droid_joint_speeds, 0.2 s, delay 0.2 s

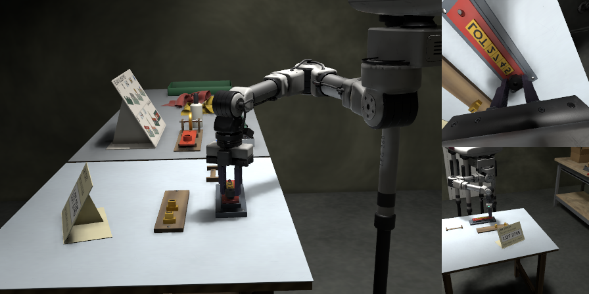R joints 93 94 -92 128 -88 86 166, 571 -188 59, 0 0 -100, -74 67 0, 28. Torso joints 601. Base. Camera 1022 1054 506, -32 -92 -24, -94 33 -3

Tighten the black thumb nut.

[0.00, 0.00, 0.00, 0.00, 0.00, 0.00, 0.00, 0.61, 0.000, 0.000, 0.000, 0.00]
